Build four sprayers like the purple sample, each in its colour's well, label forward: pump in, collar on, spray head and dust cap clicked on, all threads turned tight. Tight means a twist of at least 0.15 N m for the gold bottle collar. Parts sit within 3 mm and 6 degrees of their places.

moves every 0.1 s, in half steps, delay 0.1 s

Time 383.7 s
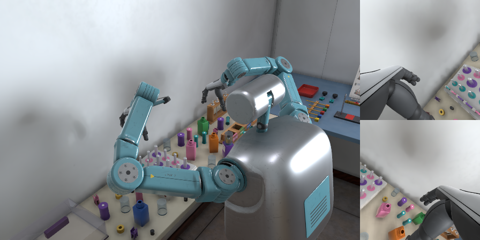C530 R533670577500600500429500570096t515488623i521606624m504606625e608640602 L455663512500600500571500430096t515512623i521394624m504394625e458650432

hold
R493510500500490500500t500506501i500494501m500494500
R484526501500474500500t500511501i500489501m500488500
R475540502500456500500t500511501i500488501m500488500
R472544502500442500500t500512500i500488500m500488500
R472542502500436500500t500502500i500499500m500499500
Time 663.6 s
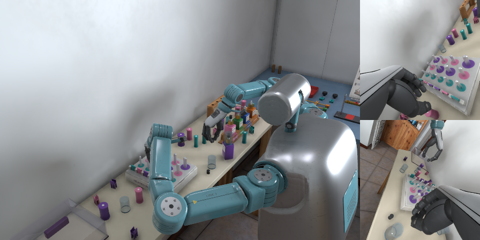C530 R533703561500600500407499464006t515536624i525556625m507558625e613669613 L471695506500600500550500414022t516472625i524435626m506435625e489670416

R557490597500522500500t503517493i497489496e598498510
R557490597500522500500t502516494i498490496m499493497e596498504
R557488597500522500500e589498496
R557488597502520499500
R557488597502520499500
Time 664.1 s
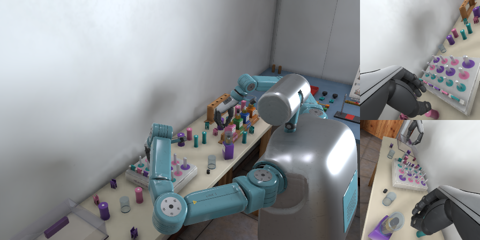C530 R548700587499600500401499483006t515536624i525557626m506557625e638669615 L471695506500600500550500414022t516472625i524435626m506435625e489670416

R555490598501520497500
R555490598499520498500
R557490597500520500500t503517494i497490496
R557490597502518499500t503518494i497489496
R557488597502516499500t503520493i497488496m500491496
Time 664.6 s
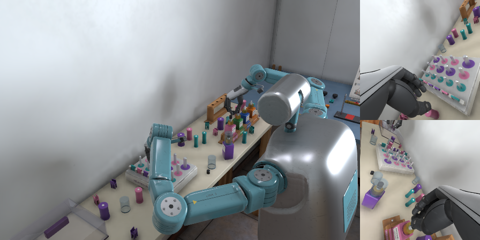C530 R563697613500600499400500502006t515536624i525557626m505557625e656670612 L471695506500600500550500414022t516472625i524435626m506435625e489670416

R557490597500516500500t504521492i497487495
R557492597500514500500t504522491m500490495
R555504593502510499500
R550518587502508499500
R533540557
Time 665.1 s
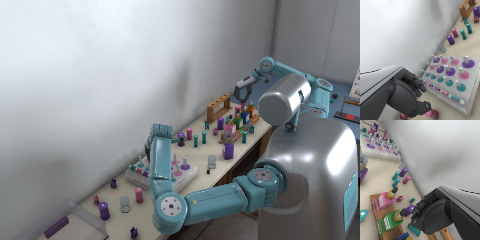C530 R578695639500600499401500514006t515536624i524557626m506557625e663670609 L471695506500600500550500414022t516472625i524435626m506435625e489670416

R516554528
R506538508t503519493i497488495m500492496
R501514502t502515495i497490496m500494497
hold
R499500498500502500500
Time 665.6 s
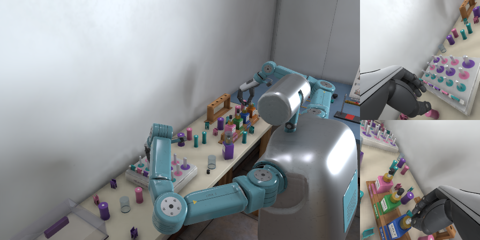C530 R583704647500600500401500516006t515536624i524557626m506557625e665672608 L471695506500600500550500414022t516472625i524435626m506435625e489670416

hold
hold
R502502499502500506500
R503504498502500511500
R503508498
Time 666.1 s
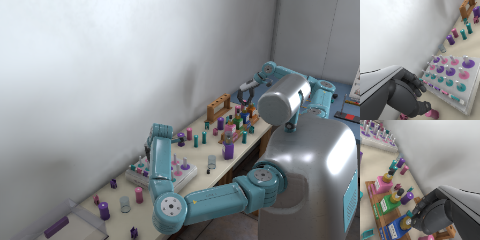C530 R583704647498600500401498517007t515535624i524557626m506557625e666672607 L471695506500600500550500414022t516472625i524435626m506435625e489670416

R500508500
R498508501
R500508500
R502510499
R500512500t503517494
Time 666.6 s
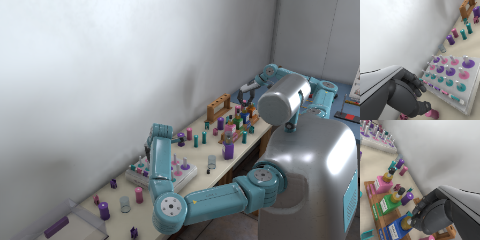C530 R583706647495600501402495517007t515535624i524557626m506557625e668672606 L471695506500600500550500414022t516472625i524435626m506435625e489670416

R500512500t503519493i498488496m500492497
R500514500t503521492i498487495m500491496
R500514500t503522491
R500512500
R500508500i496488495
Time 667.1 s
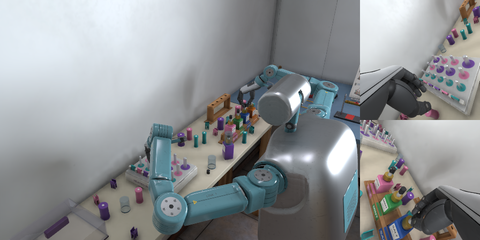C530 R583707646495600501402495517005t515536624i525555626m506557624e669672606 L471695505500600500550500414022t516472625i524435626m506435625e489670416

R500500500
R500494500
R500488500
R500488500t502515495i497490496m499494497
hold
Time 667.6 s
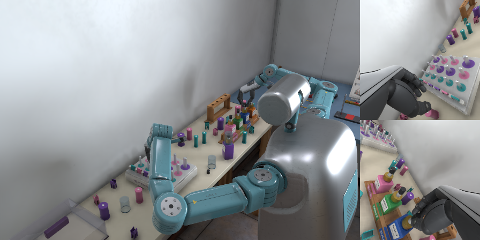C530 R583706646496600501402495517006t515536624i524556626m507557625e668672607 L471695506500600500550500414022t516472625i524435626m506435625e489670416

R500498500
Ri498490496
hold
R500506500
R500516500
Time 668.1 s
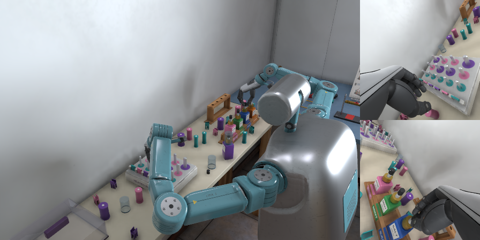C530 R583705646495600501402495517006t515536624i524556626m506557624e668672607 L471695506500600500550500414022t516472625i524435626m506435625e489670416

R500514500
R500506500
Rt502518494i498489496
Rt503520492m500493497
Rt502519493
Rt501509497i498495498m500497498
Rt500499500i499500500m499500500
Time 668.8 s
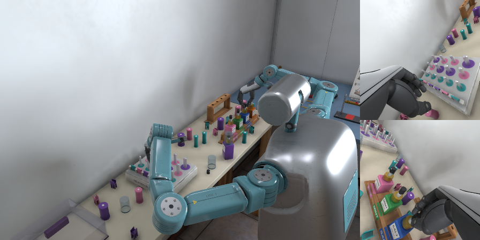C530 R583707646495600501402495517006t515536624i525557626m506558624e668672606 L471695505500600500550500414022t516472625i524435626m506435625e489670416

Rt500498500i499501500m500501500
R500504500500502500500t500498500i500502500m500502500
Rt500498500i500502500m500503500
Rt500496500i500504500m500504500
R501484502t500493500i500510499m500509500
R500462500500498500500i500508500m501506501
R496450493m501504501
